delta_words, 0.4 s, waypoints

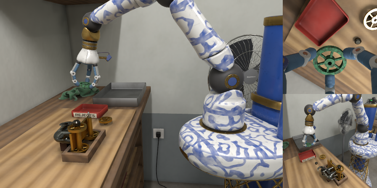R -244 201 887, -22 97 6, 3 7 -100, 49, tips 0 -33 146, 28 16 146, -28 16 146. Base. Camera 378, -1 28 96, 100 3 0

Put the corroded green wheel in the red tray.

R left 13 down 31 away 47 tipnear 4 cw 14 tipright 6 close 15t500509497i488493496m512494496
